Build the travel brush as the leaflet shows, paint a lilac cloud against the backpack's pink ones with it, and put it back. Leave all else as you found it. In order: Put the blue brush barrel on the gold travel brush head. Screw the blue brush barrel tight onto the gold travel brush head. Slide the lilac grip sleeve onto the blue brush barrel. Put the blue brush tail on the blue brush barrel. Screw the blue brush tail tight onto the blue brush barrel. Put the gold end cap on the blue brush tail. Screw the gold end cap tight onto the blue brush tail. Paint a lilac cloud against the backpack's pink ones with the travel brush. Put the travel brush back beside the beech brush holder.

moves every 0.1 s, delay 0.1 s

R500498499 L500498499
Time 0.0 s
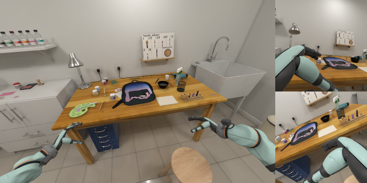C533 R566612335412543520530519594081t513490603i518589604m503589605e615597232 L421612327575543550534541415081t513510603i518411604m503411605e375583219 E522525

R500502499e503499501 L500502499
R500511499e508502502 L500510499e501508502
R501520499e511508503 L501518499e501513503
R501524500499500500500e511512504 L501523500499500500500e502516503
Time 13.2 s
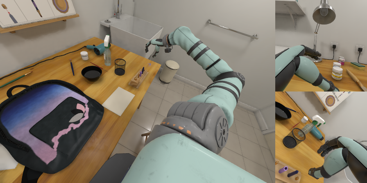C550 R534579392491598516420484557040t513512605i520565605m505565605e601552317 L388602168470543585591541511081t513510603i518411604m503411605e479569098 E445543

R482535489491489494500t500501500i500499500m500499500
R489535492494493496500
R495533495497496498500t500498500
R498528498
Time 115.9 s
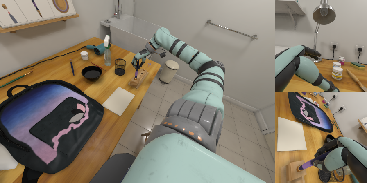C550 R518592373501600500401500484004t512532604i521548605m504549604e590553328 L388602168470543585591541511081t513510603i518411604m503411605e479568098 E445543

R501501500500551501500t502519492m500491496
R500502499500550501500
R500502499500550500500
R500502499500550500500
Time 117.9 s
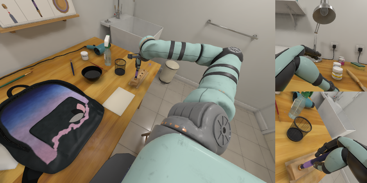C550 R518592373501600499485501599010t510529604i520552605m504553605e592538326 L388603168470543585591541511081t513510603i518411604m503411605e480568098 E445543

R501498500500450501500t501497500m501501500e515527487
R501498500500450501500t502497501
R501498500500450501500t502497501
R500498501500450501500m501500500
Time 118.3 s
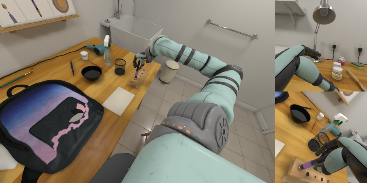C550 R518592373501600499427501568016t511527604i520554605m504555605e598550320 L388602168470543585591541511081t513510603i518411604m503411605e479568098 E445543

R500498500500449501500
R500498499500449501500
R500498499500450500500
R500497500500453500500
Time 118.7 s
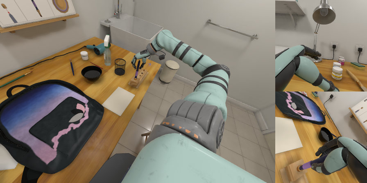C550 R518592373500600500401500488018t512524604i520554605m505555605e592553327 L388602168470543585591541511081t513510603i518411604m503411605e479568098 E445543

R501496500500471500500
hold
R501498498500499500500
hold
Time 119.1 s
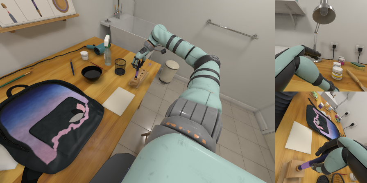C550 R519592373500600500416500446018t512524605i520554605m505555605e584549333 L388602168470543585591541511081t513510603i518411604m503411605e480568098 E445543

Rt500503500i500497500m500497500
Rt500505500i500495500m500495500
Rt500505500
Rt500505500i500495500m500495500
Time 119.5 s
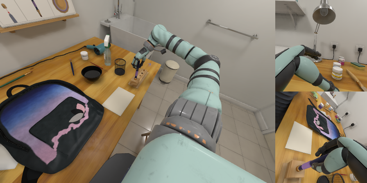C550 R518592373500600500416500446014t513526605i520552605m505553605e583549333 L388602168470543585591541511081t513510603i518411604m503411605e480568098 E445543

Rt501505498i499498499m500498499
Rt501513495i498495498m500494497
Rt502520491i498492496m499491495
Rt502518493
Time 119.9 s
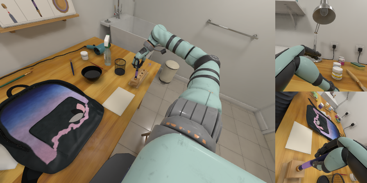C550 R518592373500600500416500446008t513529604i520549605m505550605e583549333 L388602168470543585591541511081t513510603i518411604m503411605e480568098 E445543

R501499499t501514495i499493498m500492497
R501500499
R501501499500503500500
R501501499500521500500m499492496
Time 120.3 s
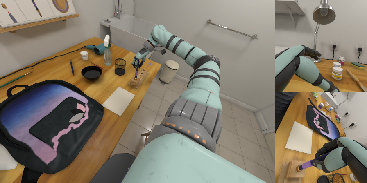C550 R518592373500600500416500446006t513531604i520548605m505550605e583549333 L388602168470543585591541511081t513510603i518411604m503411605e480568098 E445543

R501501499500541500500t501516494i499493497m499491496
R501501499500549500500t501518492i498492496m499490495
R501501500500550500500t501520491i498491496m500489495
R501502500500550500500i498492497
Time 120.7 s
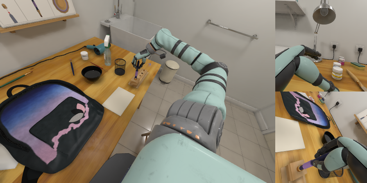C550 R518592373500600500401500484005t513531604i520547605m505550605e593552326 L388602168470543585591541511081t513510603i518411604m503411605e480568098 E445543

R501501500500550501500e515489485
R500501499500551501500m499488494
R500502499500550500500
R500502499500550500500
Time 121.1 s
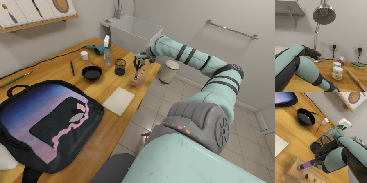C550 R518593373500600500424501565005t512531603i520547604m506551605e599547321 L388603168470543585591541512081t513510603i518411604m503411605e479569098 E445543

R500502500501551500500
R500502500501551500500
R500502500500547500500e467479522
R500501500500529500500
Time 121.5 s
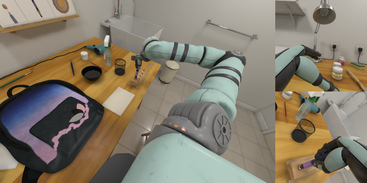C550 R518593373500600500490500600005t511531603i520546604m506551605e591537326 L388603168470543585591541512081t513510603i518411604m503411605e479569098 E445543

R501501500501510499500t504519492m499487494
hold
hold
R501501500t503515494i499495498m498490495
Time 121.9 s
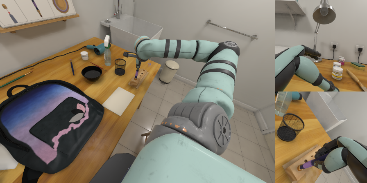C550 R518593373500600501516499599005t511531603i520546604m506551605e586534330 L388603168470543585591541511081t513510603i518411604m503411605e480569098 E445543

R501500500499500500500t501505499i500498500m499496499
Rt500499500i500501500m500501500
R501499500500497500500t500499500i500501500m501502500
R501499499500479500500t500498500i500502500m501502500
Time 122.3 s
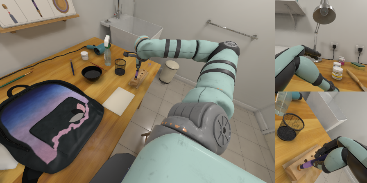C550 R518593373500600500516500599006t511530604i520547605m505551605e586534330 L388603168470543585591541511081t513510603i518411604m503411605e480569098 E445543

R501499499499460500500t500498500i500503500m501502500
R502498499499452501500t500497500i500504500m500503500
R501498499500449501500i500503500
R500498500501449501500t500497500i500502500m500501500
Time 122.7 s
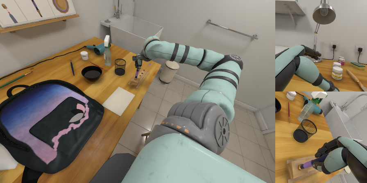C550 R518592373501600499467501594012t511528604i520550604m506554605e595544323 L388602168470543585591541511081t513510603i518411604m503411605e479568098 E445543

R500497501500450501500t501498500i500502500
R500497500500450501500t501498500i500503500m500499500
R500497500500449501500t501498501i500503501
R500498500500449501500m499500500
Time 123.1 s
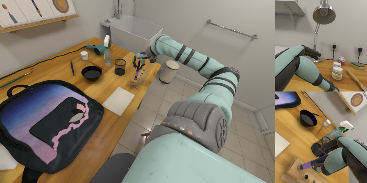C550 R518592373501600500415501553016t512525604i520553604m506555605e598552321 L388602168470543585591541511081t513510603i518411604m503411605e479568098 E445543

R500498500499450501500
R500498499499450500500
R500497499500453500500
R501496500500471501500
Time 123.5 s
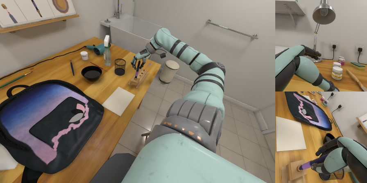C550 R518592373500600500405500469019t512523605i520555605m505555605e588552330 L388602168470543585591541511081t513510603i518411604m503411605e479568098 E445543

hold
hold
hold
R500499499
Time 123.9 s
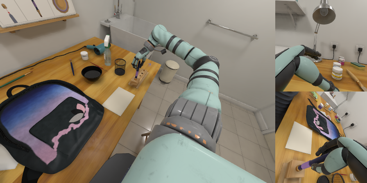C550 R519592373499600500416499446019t512523605i520555605m505555605e583550333 L388602168470543585591541511081t513510603i518411604m503411605e480568098 E445543

hold
Rt500506500i500495500m500495500
R500498499
Rt500506500i500494500
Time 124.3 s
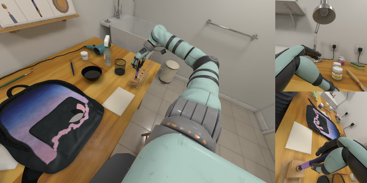C550 R518592373500600500416500446018t512524605i520554606m505555605e583550333 L388602168470543585591541511081t513510603i518411604m503411605e480568098 E445543

Rt500504500i500495500m500495500
Rt501508497i499495498m500497498
Rt502516494i498493497m500494497
Rt502515494m500496497
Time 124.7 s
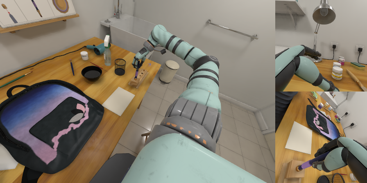C550 R518592373500600500416500446008t512529605i520550606m505549605e583550333 L388602168470543585591541511081t513510603i518411604m503411605e479568098 E445543

hold
R501499499t502514495i499491497m499495498
R501501499
R500501499500511500500
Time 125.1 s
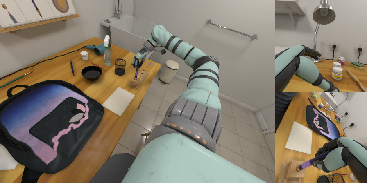C550 R518592373500600500416500446006t512531604i520551605m505549604e583550333 L388602168470543585591541511081t513510603i518411604m503411605e480568098 E445543

R500501499500531499500t502516494i498490496m500494498
R501501499500545499500t503518493i497489496
R502501499501550500500t504520491i497488495m500493496
R502501499501551501500t505521491i497488495m500492496
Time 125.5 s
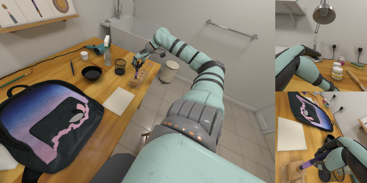C550 R518593373501600500401501484004t511532604i521549605m505548604e590552328 L388603168470543585591541511081t513510603i518411604m503411605e479568098 E445543

R501501500500551501500t505520491e520493481
R500501500500550501500
R500501499500550500500
R500502499500550500500t505518492i496487495
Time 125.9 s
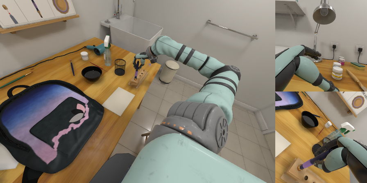C550 R518593374500600499413501550004t511533603i522550605m505548604e598549321 L388603168470543585591541512081t513510603i518411604m503411605e479569098 E445543

R500502500501550500500
R500501500501551500500m500494498
R500502500500551500500
R500501500501539500500
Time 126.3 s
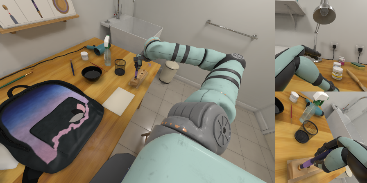C550 R518593373500600500481500598003t512533603i521550605m505547604e593539326 L388603168470543585591541512081t513510603i518411604m503411605e479569098 E445543

R500501500501518499500t505517493
Rt505516493i497487495
Rt505516494m500495498
Rt505515494m500496498
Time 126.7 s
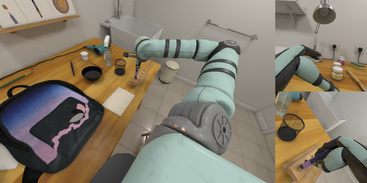C550 R518593373500600501516499599003t512533603i521551605m505547604e585533330 L388603168470543585591541512081t513510603i518411604m503411605e480569098 E445543

Rt502508497i498494498m500498499
Rt499500500i499500500m499500500
R501500500t500499500i499501500m500501500
R501499500t500499500i500502500m500502500
R501498500499489500500t501498500i500502500m501503500
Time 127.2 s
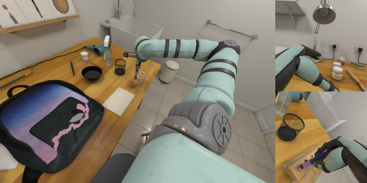C550 R518593373500600501516499599006t511531604i522552606m505547604e585533330 L388603168470543585591541511081t513510603i518411604m503411605e479569098 E445543

R501498499499469500500t500498500i500503500m500504501
R501498499500455500500t500494500i499504499m500507501
R502498499500450501500t500495500i499502499m500507501
R501498500500450501500t501496501i499500500m500504501
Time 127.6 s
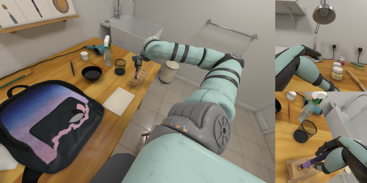C550 R518593373501600499466501594014t512527604i521556605m505553605e593540325 L388603168470543585591541511081t513510603i518411604m503411605e479569098 E445543

R501498500501450501500
R501498500500449501500t501498500e501522499
R500498500500450501500t500499500
R500498500500450501500
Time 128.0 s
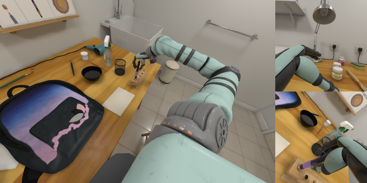C550 R518593373501600500410501544019t513524604i520555605m505556605e598551321 L388603168470543585591541511081t513510603i518411604m503411605e479569098 E445543

R500498500499450500500
R500497499499449500500
R500497499500449500500
R500497500500461501500
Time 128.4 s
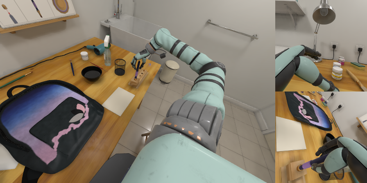C550 R518593373500600500405500469019t513523604i520555605m505555605e590553328 L388603168470543585591541511081t513510603i518411604m503411605e479569098 E445543

R501497500500483500500
R502497499500496500500
hold
hold
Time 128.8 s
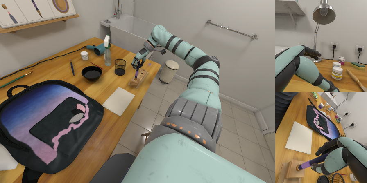C550 R518592373499600500416500446019t513523604i520555605m505555605e583550333 L388603168470543585591541511081t513510603i518411604m503411605e480569098 E445543

R500499499t500505500i500494500m500495500
hold
Ri500494500m500494500
Rt500504500i500496500m500495500
